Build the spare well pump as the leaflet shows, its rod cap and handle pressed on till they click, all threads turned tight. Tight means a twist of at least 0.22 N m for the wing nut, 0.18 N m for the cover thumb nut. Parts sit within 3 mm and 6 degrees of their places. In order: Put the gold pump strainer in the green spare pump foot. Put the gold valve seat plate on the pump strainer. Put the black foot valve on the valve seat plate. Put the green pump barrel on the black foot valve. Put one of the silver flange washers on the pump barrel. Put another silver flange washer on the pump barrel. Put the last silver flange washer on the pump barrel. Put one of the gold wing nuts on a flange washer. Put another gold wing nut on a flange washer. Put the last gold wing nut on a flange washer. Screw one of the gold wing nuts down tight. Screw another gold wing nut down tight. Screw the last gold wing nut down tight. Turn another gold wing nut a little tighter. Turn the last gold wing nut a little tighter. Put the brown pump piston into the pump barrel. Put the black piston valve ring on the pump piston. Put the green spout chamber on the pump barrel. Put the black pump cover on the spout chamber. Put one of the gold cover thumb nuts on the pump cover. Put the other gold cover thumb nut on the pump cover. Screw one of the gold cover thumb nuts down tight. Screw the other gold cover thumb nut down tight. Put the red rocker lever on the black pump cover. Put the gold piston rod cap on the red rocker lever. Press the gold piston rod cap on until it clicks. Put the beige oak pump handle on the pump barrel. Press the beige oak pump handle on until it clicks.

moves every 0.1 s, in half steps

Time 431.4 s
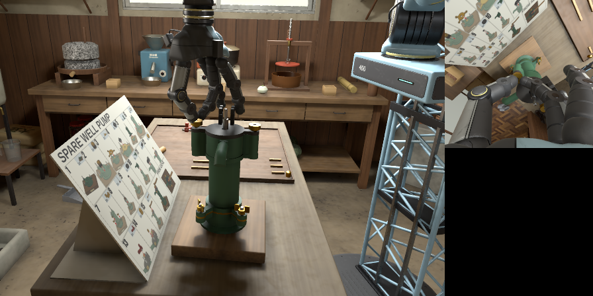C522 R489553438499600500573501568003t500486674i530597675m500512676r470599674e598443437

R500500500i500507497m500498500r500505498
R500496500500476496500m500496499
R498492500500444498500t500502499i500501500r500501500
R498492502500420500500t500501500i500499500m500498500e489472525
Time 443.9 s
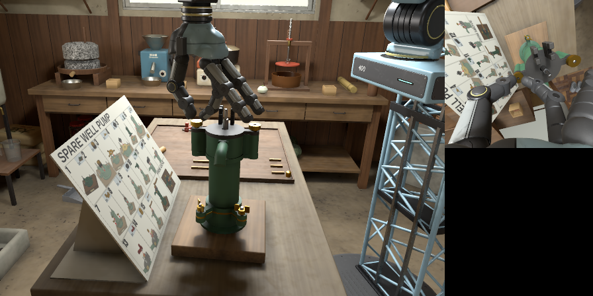C522 R489551438500600501593500462008t500483676i530625657m500515678r470625657e568419492

R502502500498408500500
R500502502500408500500
R500504502500408500500
R500506500500420500500e483508524
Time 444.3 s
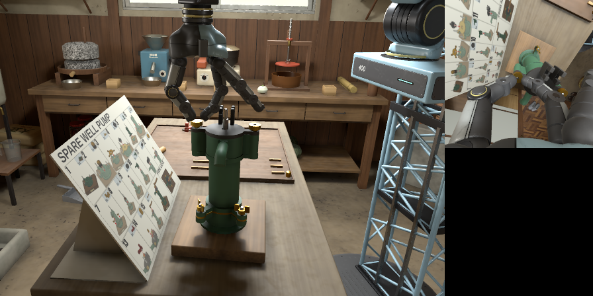C522 R489552438500600500595500530008t500483676i530625657m500515678r470625657e564420499

R500502502498456500500
hold
Rt500499500
hold
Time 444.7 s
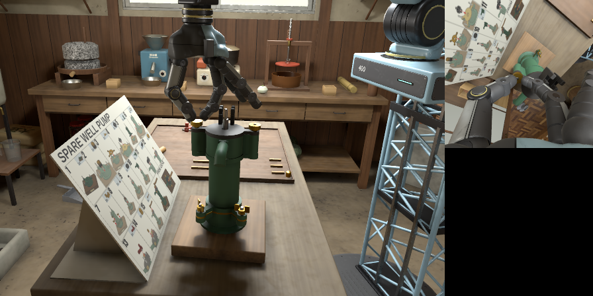C522 R489552438500600500591501542008t500483676i530625657m500515678r470625657e563420501

hold
R500508500t500499500
R500514500500506500500
R502514500502538498500t500498501
R502514500502574498500
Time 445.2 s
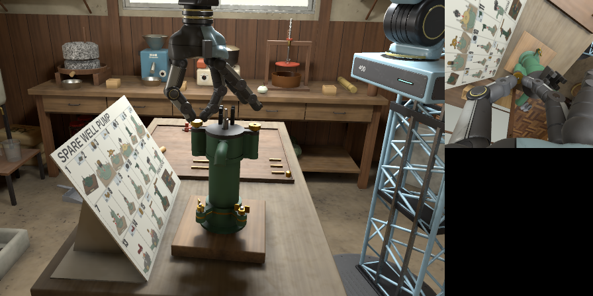C522 R489553438499600499595501530008t500484675i530625657m500515678r470625657e563420500

R502514500502592498500
R502512500500594498500t500497502e519500460
R500514500500594498500t500497502
R502514500500594498500t500496502
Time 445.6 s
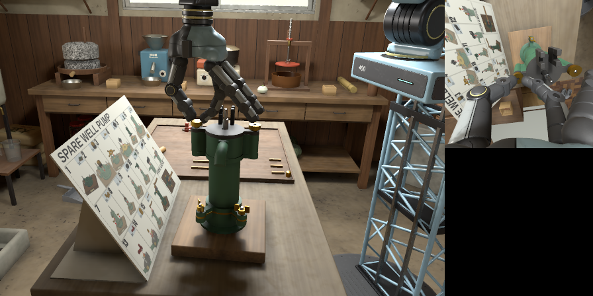C522 R489553437499600500593501463008t500484675i530625657m500515678r470625657e568419492

R500514502500594498500
R500514502502596498500t500495503
R500512502502598498500
R500512502500598498500t500494503e519508460
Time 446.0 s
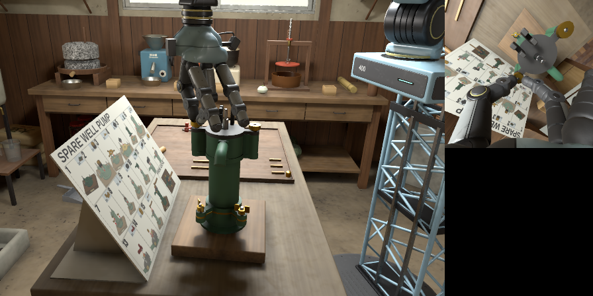C522 R489553437499600500545501411008t500485675i530625657m500516678r470625657e572419485

R500514502500598500500t500494503m500499500
R502514502500598500500t500493503m500498500
R502514504500598498500
R500514504500598498500
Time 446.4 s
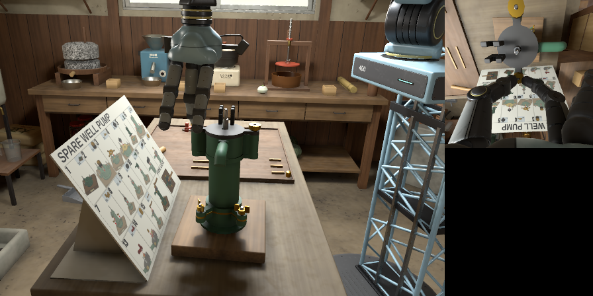C522 R489553437499600500482500402008t500485675i530625657m500516678r470625657e576420477

R500514504500596500500t500492504m500498500e519512460
R502514504500594500500
R502514504502594500500t500491504m500498500
R502514504502594500500
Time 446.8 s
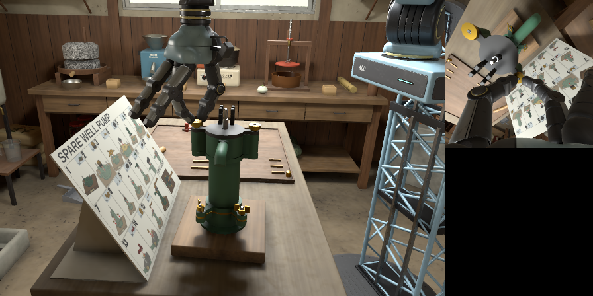C522 R489553437500600500417500445008t500485676i530625657m500516679r470625657e580422469

R501514506500594500500
R503514506500594500500t500490503e518518462
R504514504500594500500e521522456
R506514503502594500500
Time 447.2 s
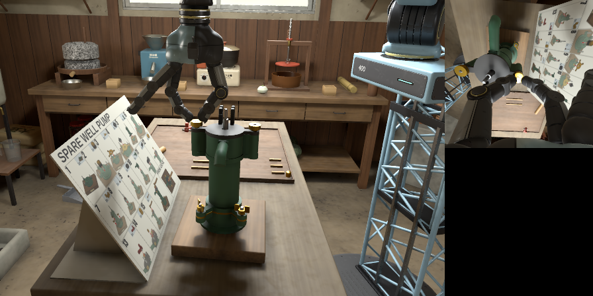C522 R488553438500600499401500512008t500483676i530625657m500515678r470625657e585425462

R506514503502594500500t500491503
R504514502502594500500
R504512502500594500500t500497501m500499500
R504512500500594500500t500500501
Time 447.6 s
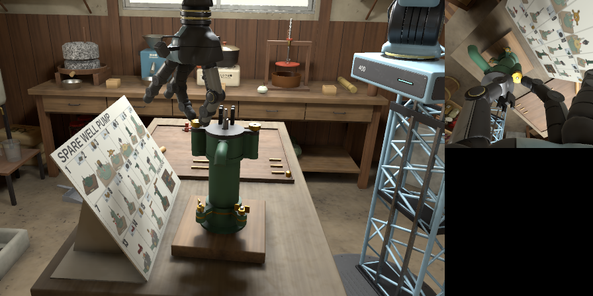C522 R488553438499600500433500574015t500475678i530625657m500514677r470625657e589429455

R504512500500594498500t500502500e517530458
R504510498500594498500t500503499m500501501e517534458
R502512498500592500500t500505498e517532462
R502510498500590500500t500506498e516532464
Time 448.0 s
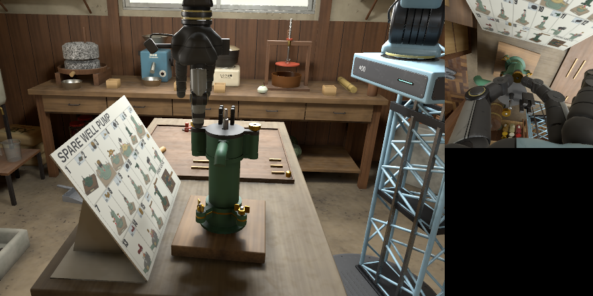C522 R489553438500600499496501600014t500477678i530625657m500514677r470625657e593434447

R502510500500590500500t500506498
R500510500502590500500t500507498m500501502
R500510500502590500500t500508497
R500510502500570500500t500509497
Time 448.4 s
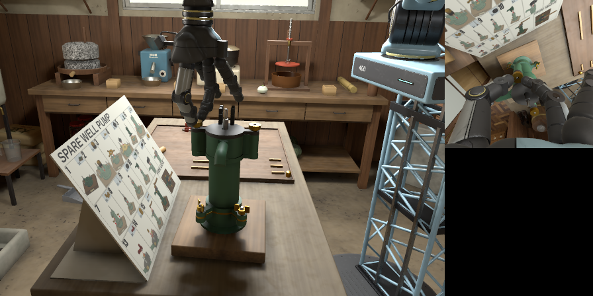C522 R489553438499600500560500580013t500478677i530625657m500515678r470625657e596440440

R500510502500534500500t500509497
Rt500509497
hold
Rm500501502
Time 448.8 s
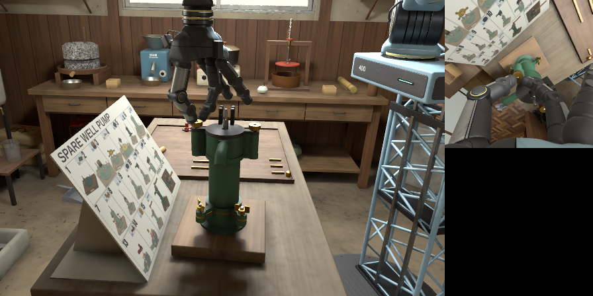C522 R489553438499600500571501571008t500484675i530625657m500515678r470625657e597442439

R502508504
R502502504
R500498502500482498500m500502501e498498504
R500496502500446498500t500502500
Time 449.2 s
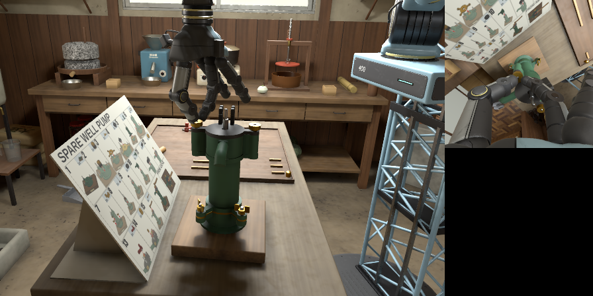C522 R489553438500600500563500578006t500486675i530625657m500515679r470625657e597441439

R500494504500418500500m500502500
R500494502500410500500t500501500e487470529
R500496500500412500500t500500499m500500499
R498500500500412498500t500498500m500499499
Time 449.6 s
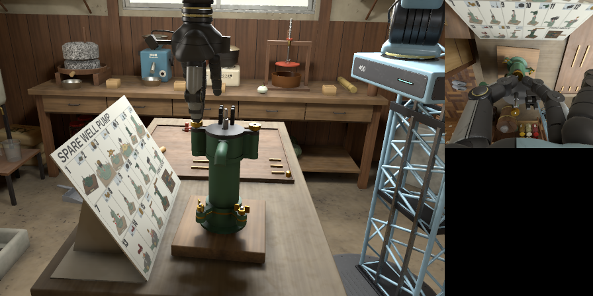C522 R489552438500600500500500600006t500486675i530625657m500516679r470625657e594435446

R498500502500408498500t500497501
R498500502498408500500t500497501e482476532
R500500500498408500500
R502500498500408500500
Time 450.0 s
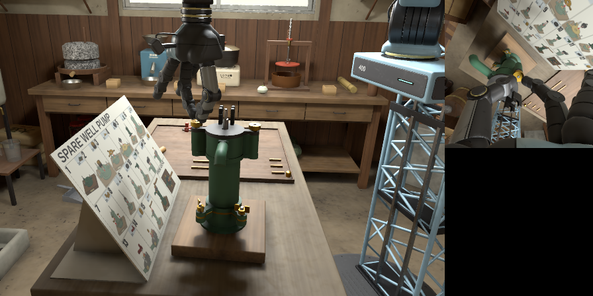C522 R489552438500600500442500582008t500484675i530625657m500515678r470625657e590430453

R498498500500408500500
R500500502500408498500e482484532
R500500500500408498500
R500500498498408500500
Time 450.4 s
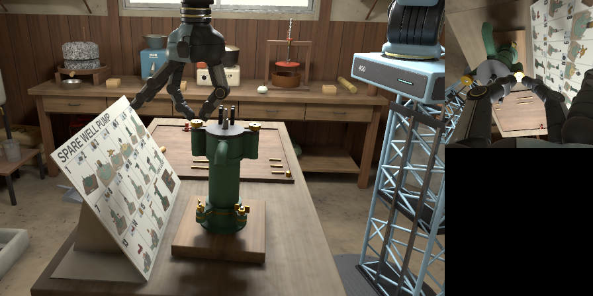C522 R489552438500600500401500516009t500483675i530625657m500515678r470625657e586426461

R500500500498408500500
R500500502500408500500e482488530
R500500500500410500500
R500500498500410498500
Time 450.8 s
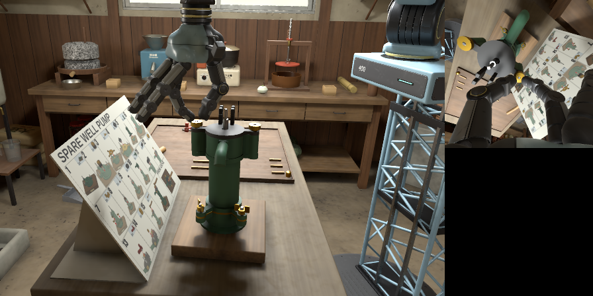C522 R489552437500600500414500449009t500483675i530625657m500516678r470625657e582422468

R500498500500408498500
R502500502500408500500e482490530
R502500500498408500500
R502500498498408498500
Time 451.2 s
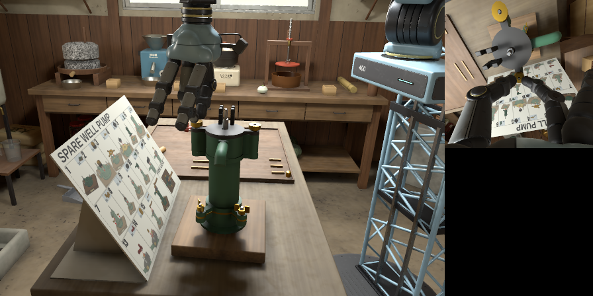C522 R489552437500600500468500405009t500483675i530625657m500515678r470625657e578420476

R500500502500408500500
R500500502500408500500e485496528
R502500500500408500500
R500500500500408500500
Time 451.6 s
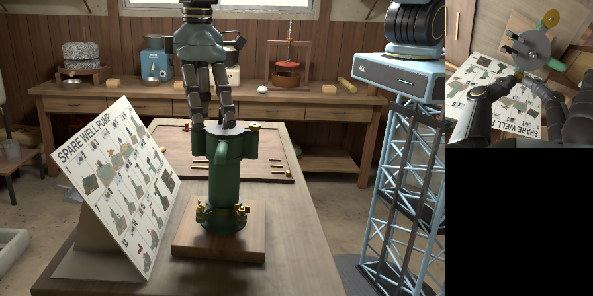C522 R489552437499600500538501407009t500483675i530625657m500515678r470625657e574419483

R500500502500408498500
R502500502500408498500
R502500500498408500500e483498528
R500500500498408500500
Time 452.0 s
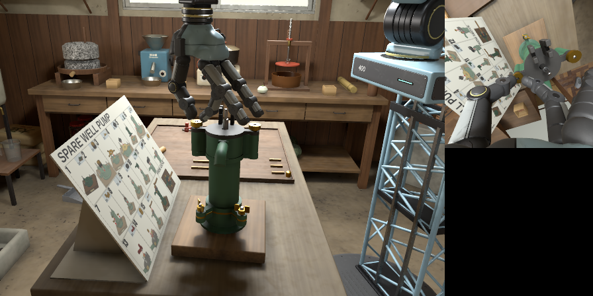C522 R489552438500600500585500447009t500483675i530625657m500515678r470625657e570419490

R500498500500408500500
R500500502500410500500
R500504502500410500500
R500506502500410500500
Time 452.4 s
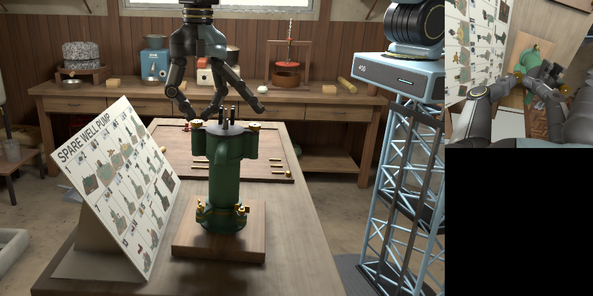C522 R489552438499600500598501522009t500483675i530625657m500515678r470625657e565419497

R500504502498436498500
R500500500498474498500
R500500498500496500500
hold
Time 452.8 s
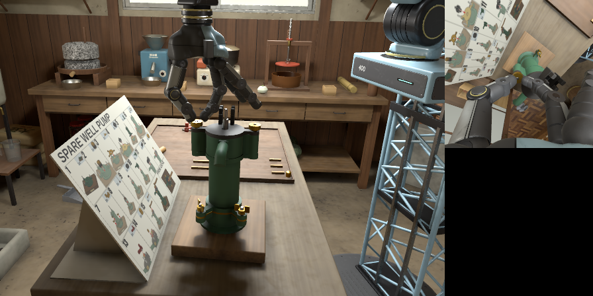C522 R489553438500600500591500542009t500483675i530625657m500515678r470625657e562420500

Rt500499501
R500506502
R500512502
R502514502500528500500e506502483
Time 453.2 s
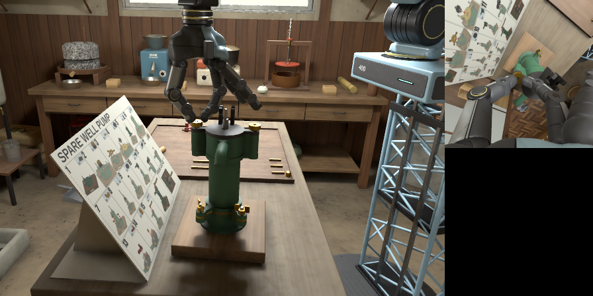C522 R489553438499600500592501539008t500484675i530625657m500515678r470625657e562420500

R502514502500566500500t500498501e516500468
R502512500500588498500e518500464
R502512502502594498500
R502512502502594498500t500497501
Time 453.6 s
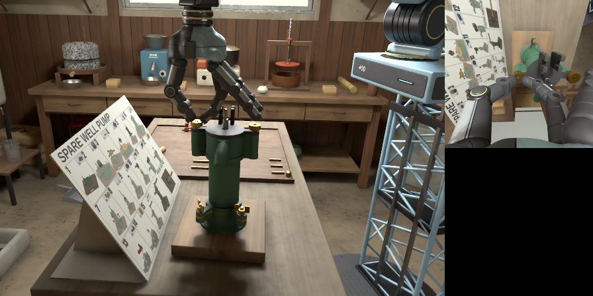C522 R489553437499600500597501476008t500484675i530625657m500516678r470625657e567419493

R502512502500594498500m500499500
R502512502500594498500t500497502
R500512502500596498500
R502512502502596498500t500496502e517508458
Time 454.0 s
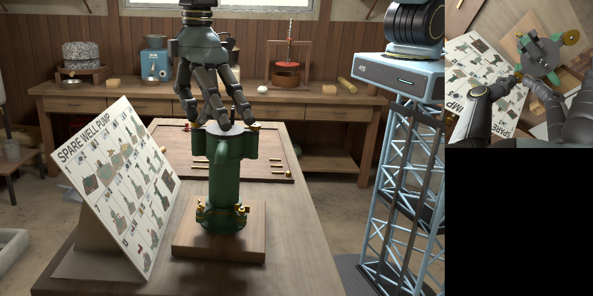C522 R489553437499600500558500418008t500484675i530625657m500516678r470625657e571419487

R502512502502598498500e519508456
R502512502500598498500t500495502e519508460
R502512504500598498500m500498499
R502512504500598500500
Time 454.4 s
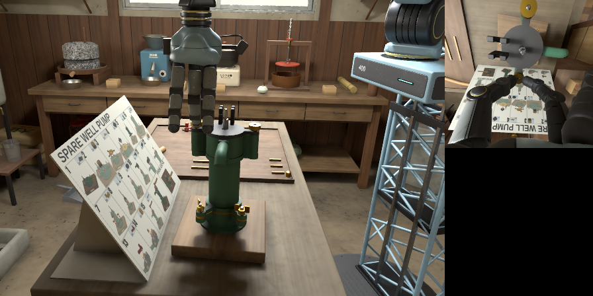C522 R489553437500600500497500400009t500484675i530625657m500516678r470625657e575420478

R502512504500598500500t500495503
R502510504500596500500m500497500
R500510502502596498500
R502512504502594498500e519518458
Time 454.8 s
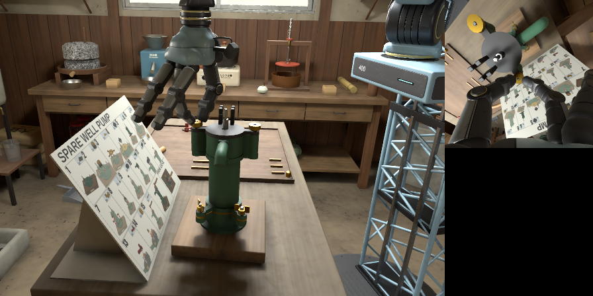C522 R489553437500600500425500434011t500482677i530625657m500516678r470625657e579422472

R502512504500594500500m500496499e521516458
R502512504500594500500t500497501
R502512504502594500500
R502512504502594500500
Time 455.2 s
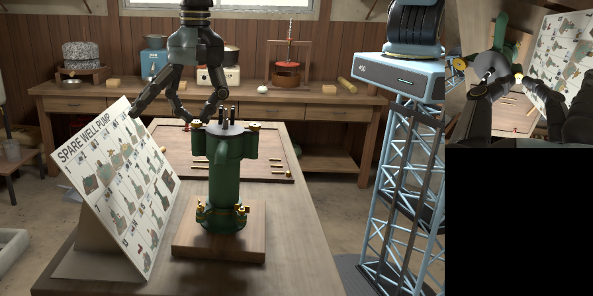C522 R488553437500600500400500498011t500481677i530625657m500516678r470625657e584425464

R504512504502594500500t500498500
R504512504500594500500m500496499e521524458
R504510504500594500500t500499500
R504510504502594500500
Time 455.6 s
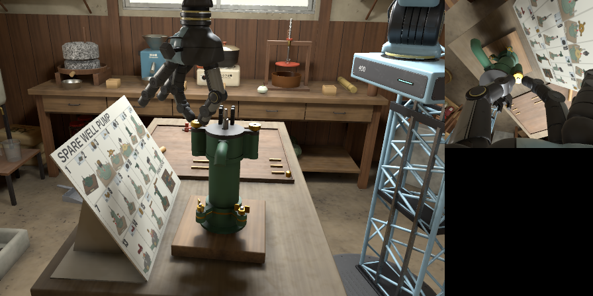C522 R488553438500600499423500563011t500481676i530625657m500515678r470625657e588428456

R504510504502594498500m500496500
R504510502500594500500t500501500
R504510500500594500500e519530460
R504510500502594500500t500502500e519534456
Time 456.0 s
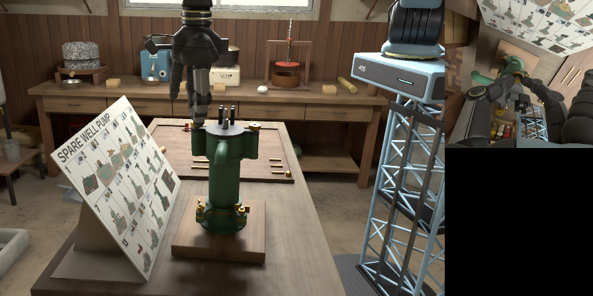C522 R489553438500600499483501598011t500480676i530625657m500514678r470625657e592433449

R502512498502592500500e517534460
R502510500500590500500t500503500m500498500e516534464
R502510500500590500500
R502512500502590498500t500504499
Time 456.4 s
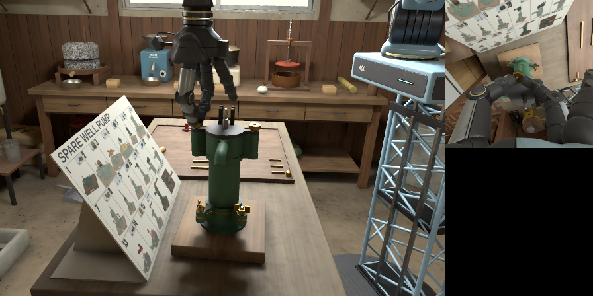C522 R489553438499600499549501587010t500481677i530625657m500514678r470625657e596439441

R502512500502578498500t500504499m500499499
R500510500500546500500
Rt500504499
R502510504t500504499
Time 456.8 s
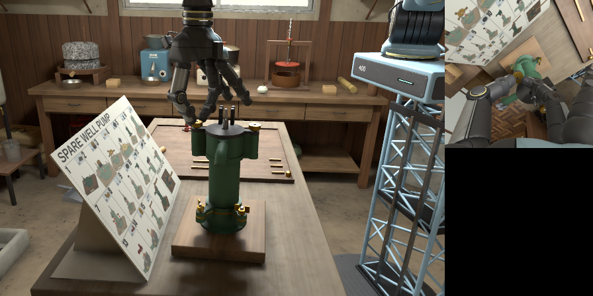C522 R489553438499600499571501570010t500482676i530625657m500515678r470625657e597442438

hold
R502508502t500505499m500498500
R502502502502500498500
R502496502502490498500
R500494504502456498500e495488511
